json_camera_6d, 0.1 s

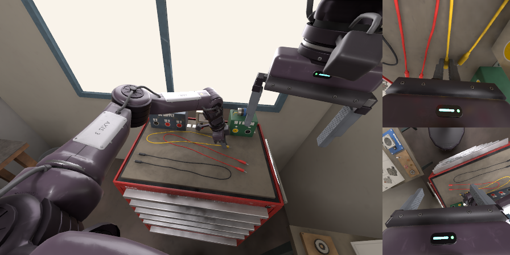R 164 1 264, 0 73 68, -91 -29 31, 110. L 165 87 743, 37 73 58, 22 -67 71, 11. Base. Camera 589, 0 -73 -69
{"right": {"position": [0.164, 0.001, 0.264], "rotation": [-0.421, 0.621, -0.661, -0.907, -0.287, 0.308], "gripper": 0.110}, "left": {"position": [0.165, 0.087, 0.743], "rotation": [-0.905, 0.137, 0.403, 0.215, -0.670, 0.710], "gripper": 0.011}, "base": [0.000, 0.000, 0.000]}

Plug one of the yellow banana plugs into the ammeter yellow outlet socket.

{"right": {"position": [0.164, 0.001, 0.264], "rotation": [-0.421, 0.622, -0.660, -0.907, -0.286, 0.308], "gripper": 0.110}, "left": {"position": [0.165, 0.083, 0.740], "rotation": [-0.908, 0.149, 0.391, 0.198, -0.669, 0.716], "gripper": 0.000}, "base": [0.000, 0.000, 0.000]}
